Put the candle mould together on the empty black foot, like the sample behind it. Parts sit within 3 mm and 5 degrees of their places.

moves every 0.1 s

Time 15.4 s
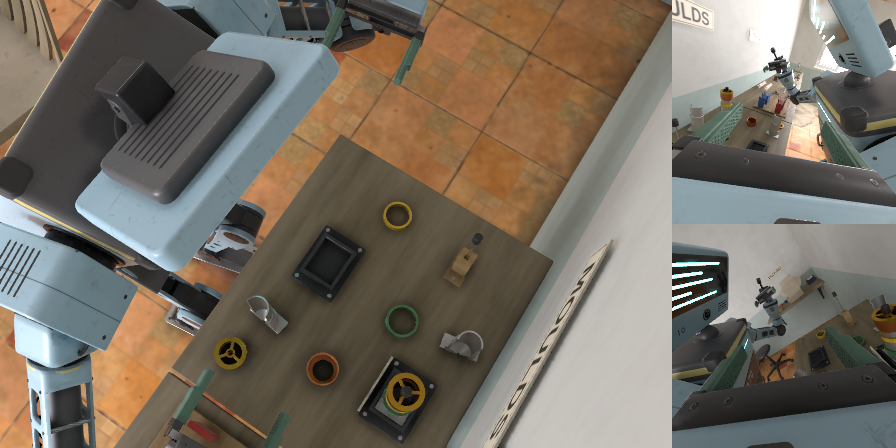C572 R467737270546507589578543456110e391789234 L505729389460507408408496539110e501797454

hold
R500497500 L500497500e499496504
R500491500e496489498 L500491500e497488510
R499484500e493479497 L499484501e495480513
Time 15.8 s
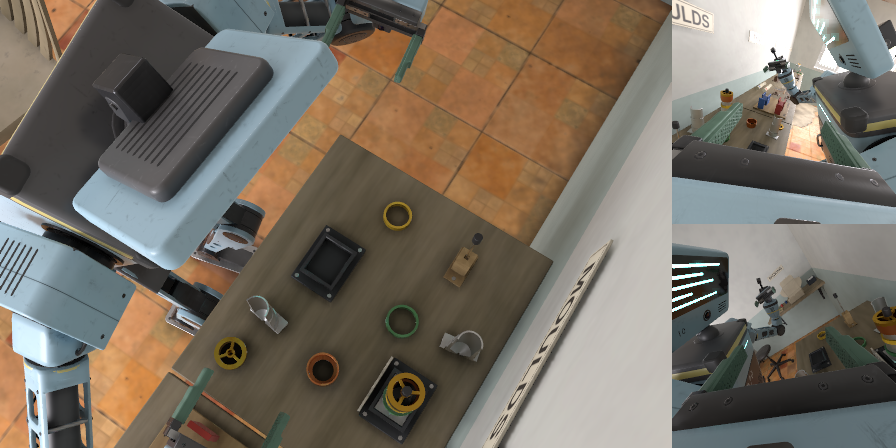C572 R467734270546507589579543456110e391787234 L505726389461507408408496539110e500795456

R499478500500500499500e493474497 L499478501500500499500e495474513
R499473501e496470497 L499473500e497469512
R500472500e497470497 L499472500e498469510
R500475500e497473499 L499476500e496473507
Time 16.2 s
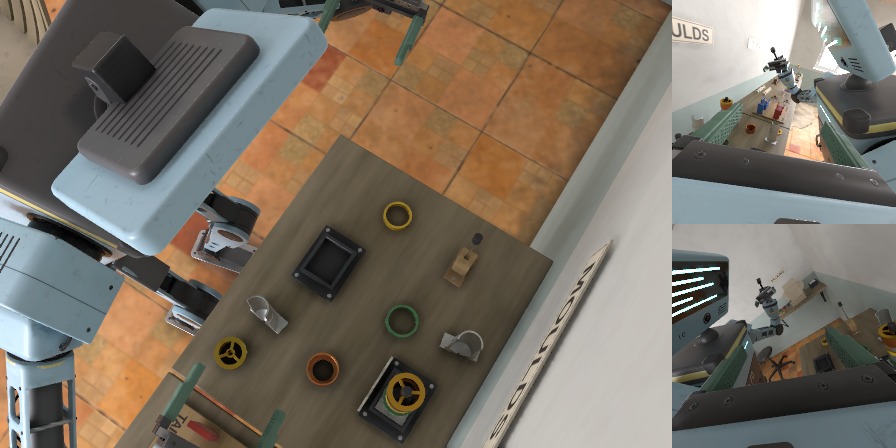C572 R467722271546507589579543456110e389774232 L504715389461507408408497539110e499781461

R499479500e496476501 L500480500e494477505
R499478500499500499500e496475501 L500479500499500500500e494476505
R500478500e497475501 L500478500e494475505
R500480500e496476502 L500479500e493475505
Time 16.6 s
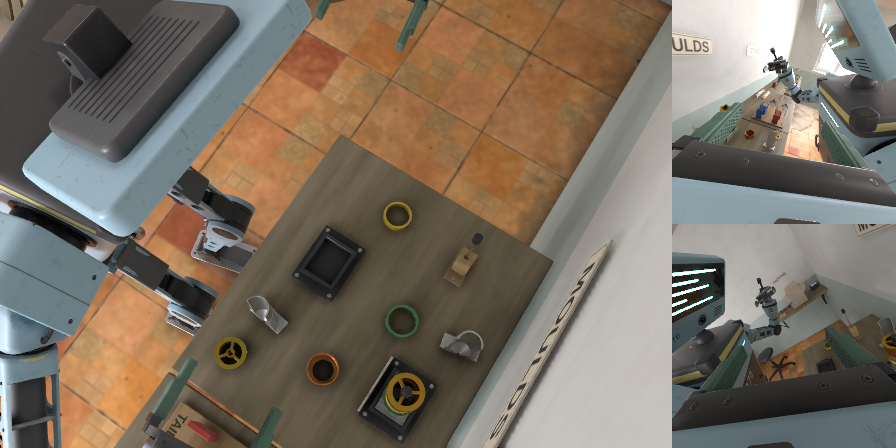C572 R467713271546507589579542456110e387763233 L504705389460507408408497540110e497771464

R500481500e495476503 L500480500e492474506
R501483500501500501500e494476503 L501483500e491475506
R502488499e493478504 L502489500e488479505
R502497499500500501500e493486504 L502497499501500501500e489487506
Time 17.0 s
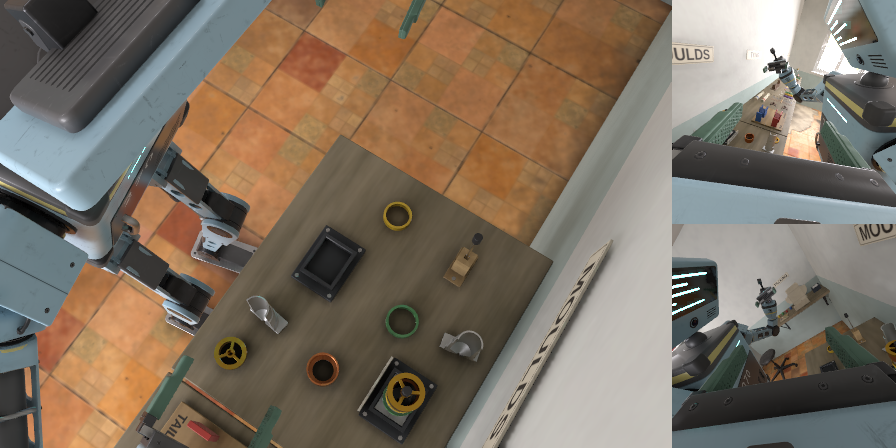C572 R467706271546507589579542456110e385753234 L504698389460507408408497539110e493760466

R502502499500500501500 L502501499e494494505
hold
hold
L499498500
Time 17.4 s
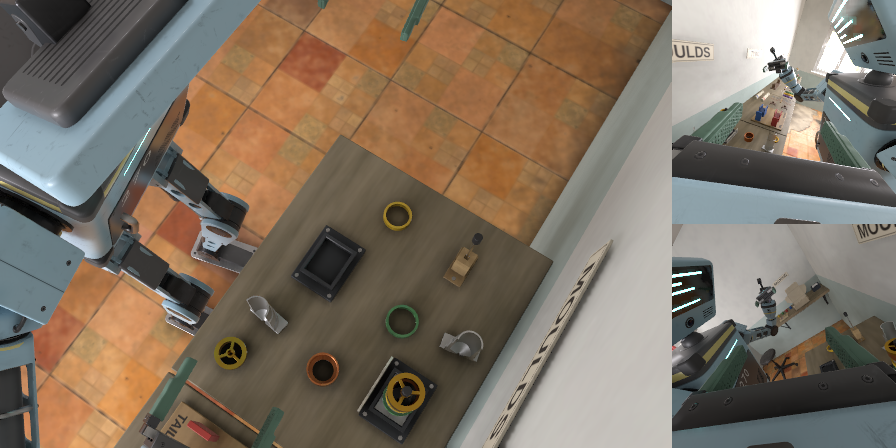C572 R468707270545507589579544456110e384752235 L505699389460507408408496539110e491759467

L499499500500500500491
L502502496501498501500
L506507489503495501483
L510514480506492502500
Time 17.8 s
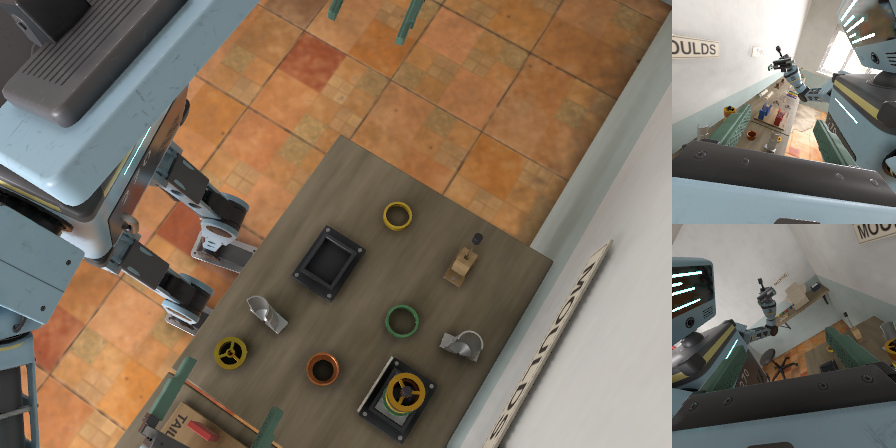C572 R468707270546507589579543456110e384752235 L506702385465509407406493535085e491759468

L514520472509489503493
L517524467511486504500
L518525465511485504495
L518526465511485503500
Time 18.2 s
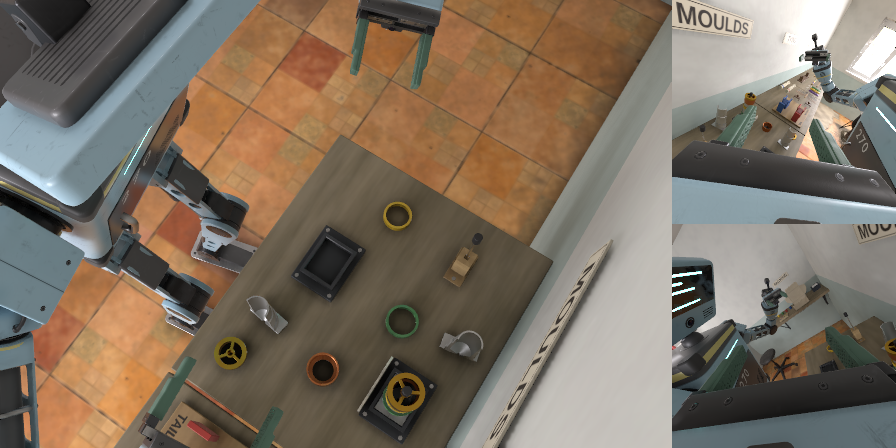C572 R468707270546507589579543456110e384752235 L514712371483523404402484514075e493756469

L518526466511485503494e512492492
L519526466511485504500e514494486
L519526465511485504494
L519525466511485504500
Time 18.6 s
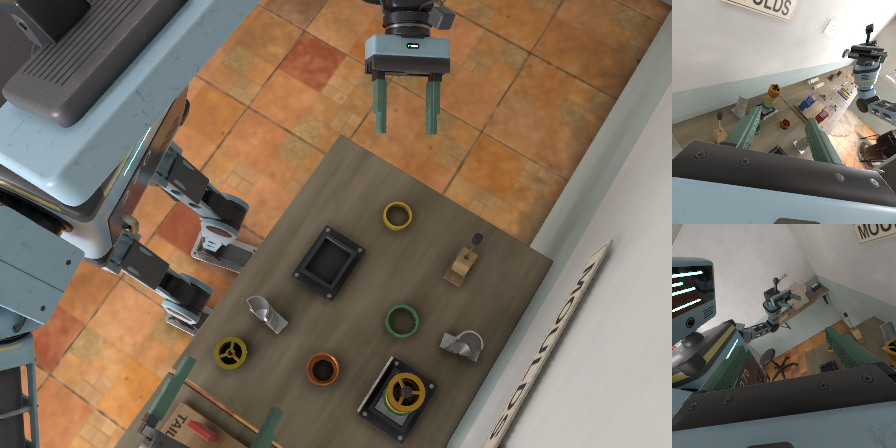C572 R468707270546507589579543456110e384752235 L522723356502538407403478489063e498753463

L518527466512484504493
L518526467512485504500
L518526467511485504493
L518526467511485504500
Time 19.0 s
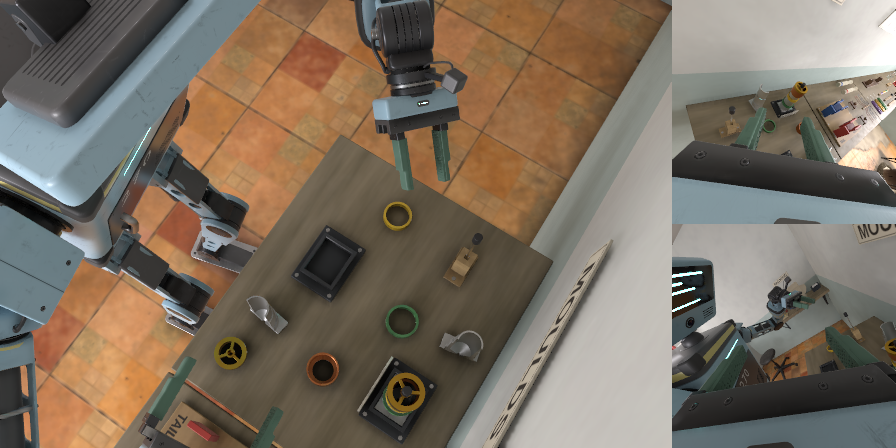C572 R468707270545507589579543456110e384752235 L530735341519553418410476464049e506752450

L518526467511485503493
L517525468511485503500
L517526468512485504492
L517525468512485504500
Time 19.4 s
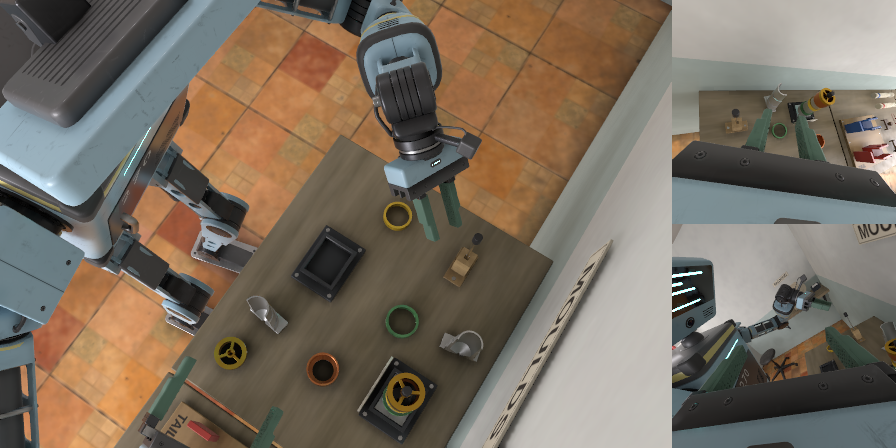C572 R468707270545507589579543456110e384752235 L537746327532568434421480442034e510751431

L516525468511485504500
L516525468511485503500
L516526469511485503500
L516525469511485504500
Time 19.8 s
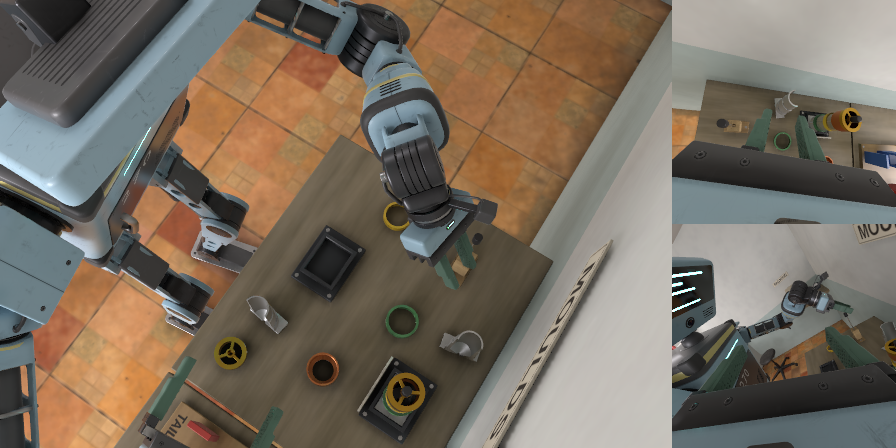C572 R468707270545507589579543456110e384752235 L545758313541579454438487423034e511747411

L515525469511485504500
L514523470511486504500
L512522472510487503500
L510521476508489503500e487477457
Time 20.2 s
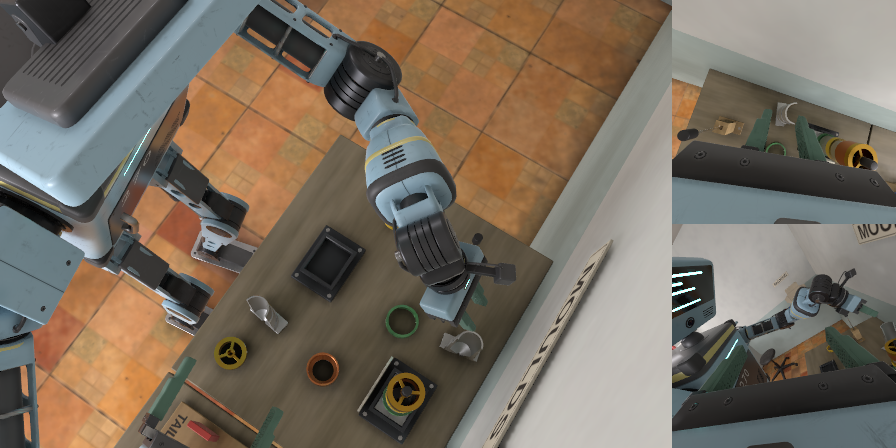C572 R468707270545507589579543456110e384752235 L550767300543587475455497411034e506740388

L507522484506492502500e489483470
L505520491503495501500e491490481
L502514496e496495492
L501506499e500497498
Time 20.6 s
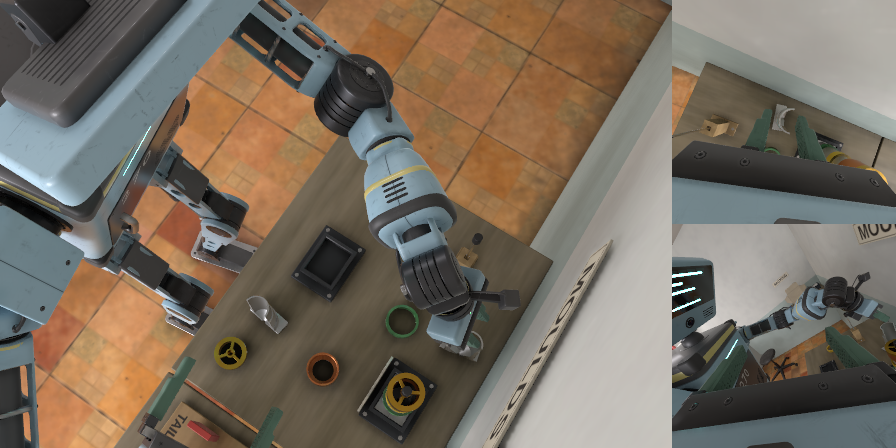C572 R467707270546507589579543456110e384752235 L552774297544588482461500408034e502734379

L500504500e501500500
hold
hold
L501507499500500500497
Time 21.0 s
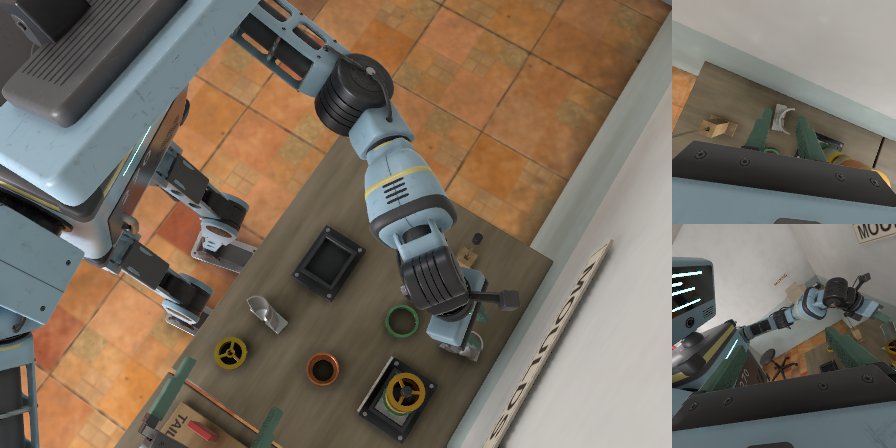C572 R468707270546507589579543456110e384752235 L553775297544588482461500408034e502734379

L502515499
L501521499500499501497
L501521499500499501495
L501517499500500500500
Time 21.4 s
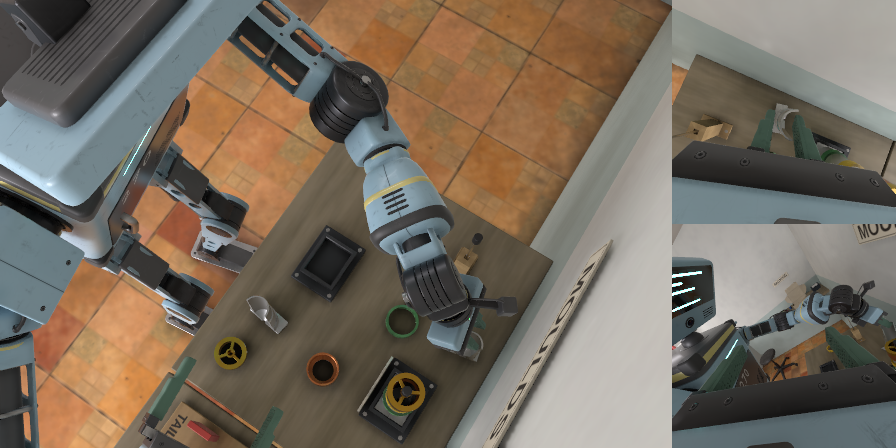C572 R468707270546507589579543456110e384752235 L553784296543589482462500408026e500737378

L500513500500500499474
hold
hold
hold
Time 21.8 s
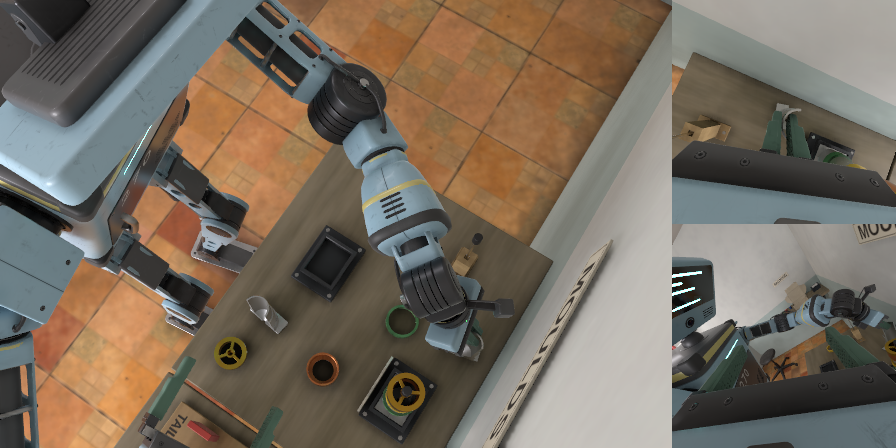C572 R467707270546507589579543456110e384752235 L553786296544588482462500408009e500738378

L499489500500501501500
L498479501500503501500
L492474505500509500500
L484479510500514500500
